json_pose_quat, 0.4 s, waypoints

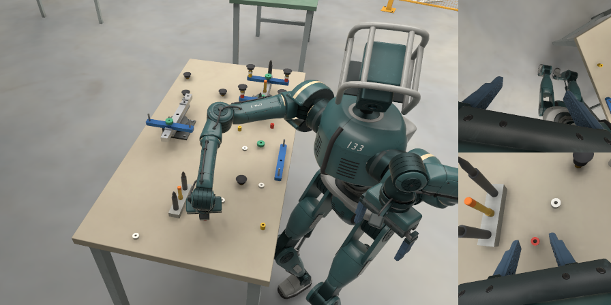R 488 -188 57, -25 -44 -86, -87 48 0, 52. L 289 300 344, 0 0 -100, 0 -100 0, 110. Base. Camera 858 547 1065, -40 -63 -67, -85 53 1
{"right": {"position": [0.488, -0.188, 0.057], "rotation": [0.225, 0.490, -0.831, 0.132], "gripper": 0.052}, "left": {"position": [0.289, 0.300, 0.344], "rotation": [0.000, -1.000, 0.000, 0.000], "gripper": 0.110}, "base": [0.000, 0.000, 0.000]}

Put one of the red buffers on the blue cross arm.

{"right": {"position": [0.490, -0.187, 0.055], "rotation": [0.220, 0.493, -0.831, 0.134]}}
